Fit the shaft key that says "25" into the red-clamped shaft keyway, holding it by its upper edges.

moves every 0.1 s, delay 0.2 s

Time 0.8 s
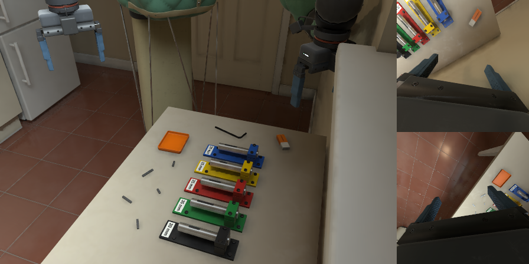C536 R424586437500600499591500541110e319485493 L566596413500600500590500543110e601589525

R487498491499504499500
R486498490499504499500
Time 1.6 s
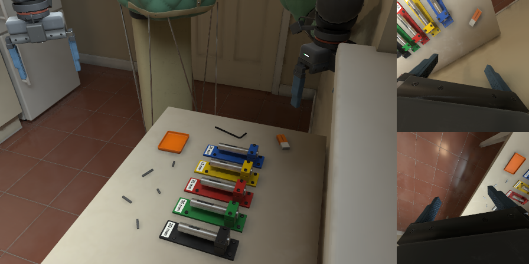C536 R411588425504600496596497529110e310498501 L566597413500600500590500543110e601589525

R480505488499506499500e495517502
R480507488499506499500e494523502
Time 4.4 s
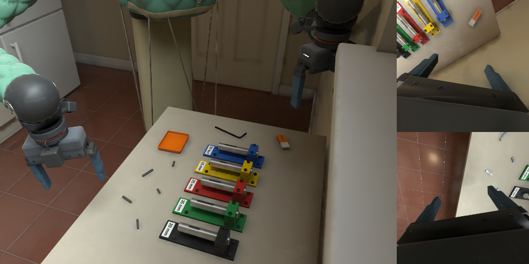C536 R433630379511599504599488509110e341572473 L566597413500600500590500543110e601589525

R528494490499498502500e534504478
R527493491499498502500e532502480
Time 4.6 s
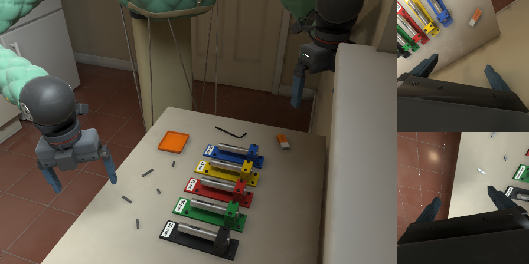C536 R442629376509600504599491512110e350573467 L566597413500600500590500543110e601589525

R525493492499497503500e531500481
R524491492499497503500e531500482
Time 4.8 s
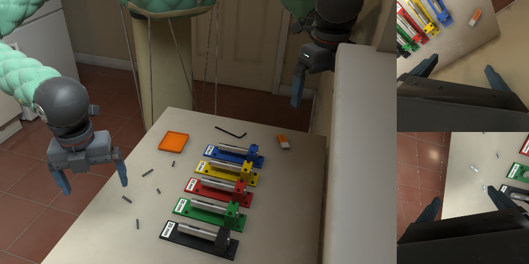C536 R448628373507600503599492514110e355573463 L566597413500600500590500543110e601589525

R522491493499498502500e529500484
R520491494498498502500e526498485
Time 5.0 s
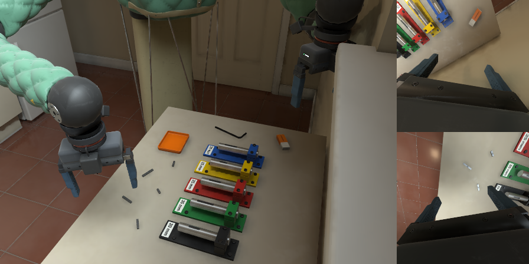C536 R453627371505600503599495516110e360572460 L566597413500600500590500543110e601589525

R518491495498498502500e525498486
R516492496499499502500e524499488
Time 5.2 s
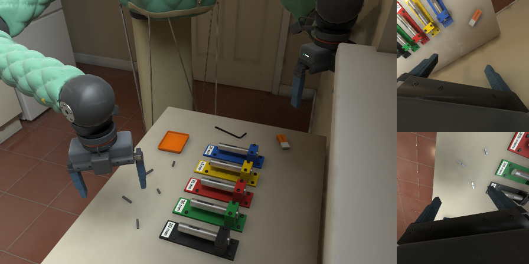C536 R457625370503600502598496518110e364571457 L566597413500600500590500543110e601589525

R514492496499499501500e522499489
R511494497499499501500
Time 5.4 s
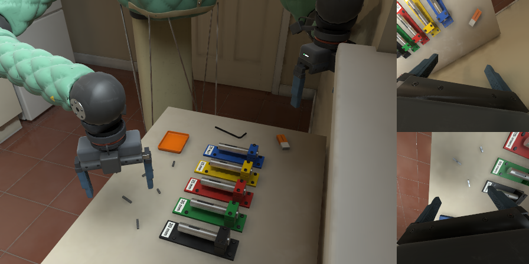C536 R460624369502600501598498519110e365570456 L566597413500600500590500543110e601589525

R510494498499499501500
R507495500
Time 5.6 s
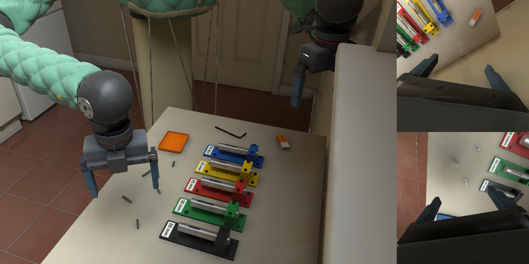C536 R463623367501600501598499520110e369569454 L566597413500600500590500543110e601590525

R504496501
R502497501
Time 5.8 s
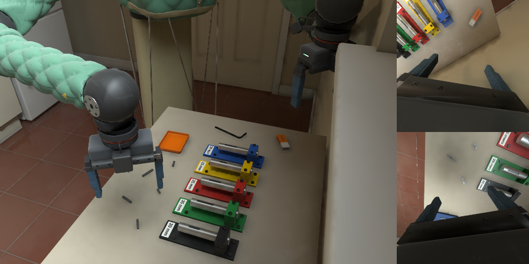C536 R465622367501600500598499520110e371569453 L566597413500600500590500543110e601589525

hold
R500498501
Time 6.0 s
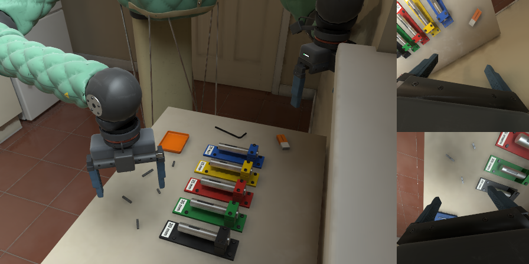C536 R466622367501600500598499520110e371569453 L566597413500600500590500543110e601589525

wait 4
R501496503
R501496503500500501500
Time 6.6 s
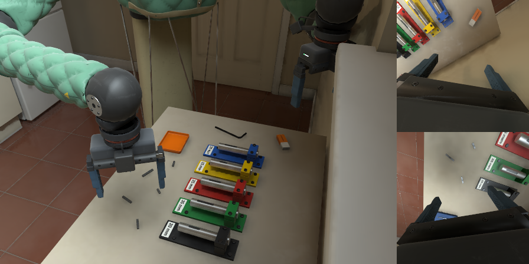C536 R466622367501600500598499520110e371569453 L566597413500600500590500543110e601589525

hold
hold
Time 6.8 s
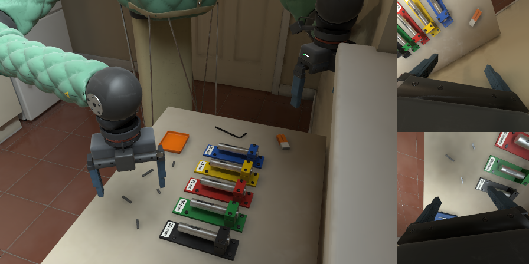C536 R466621367500600500598499520110e371569453 L566597413500600500590500543110e601589525

R500504501499500500460
R500512501499500500460
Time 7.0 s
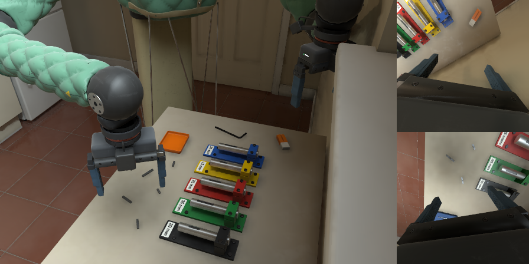C536 R466621367500600501598500520110e371569453 L566597413500600500590500543110e601589525

R500521502500500500460
R500528502500500500460e512511499
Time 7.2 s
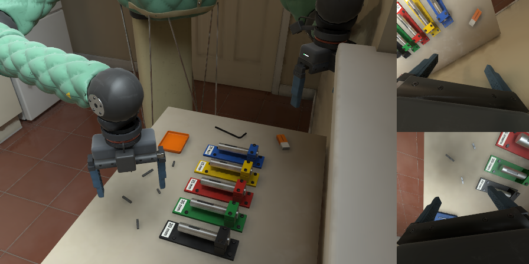C536 R466624367500600500598500520108e371570453 L566597413500600500590500543110e601589525

R501532501500500500460
R501532501500500500462
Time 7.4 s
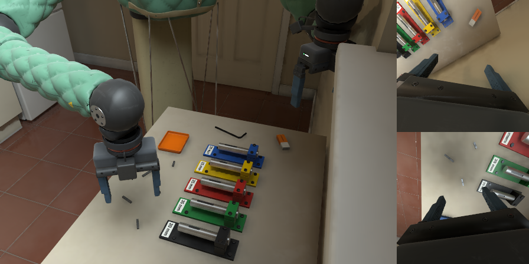C536 R466631367500600500598500520068e372572454 L566597413500600500590500543110e601589525

R501527502
R500520502
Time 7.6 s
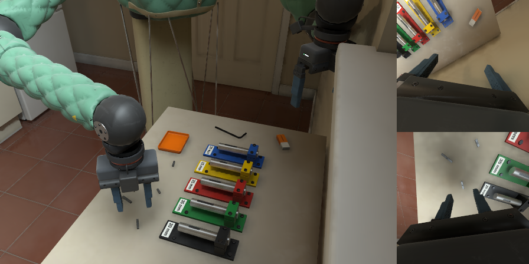C536 R466636367500600500598500520037e373573454 L566597413500600500590500543110e601589525

R500511501
R500506502
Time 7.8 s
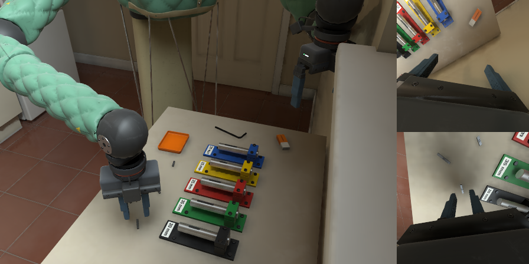C536 R466642367500600501598500520030e374576455 L566597413500600500590500543110e601589525

hold
hold
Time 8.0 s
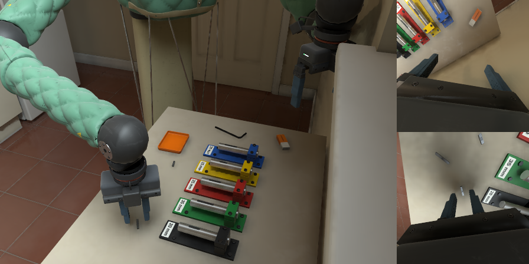C536 R466645367500600501598500520030e374577455 L566597413500600500590500543110e601589525

hold
R500499501500500500484
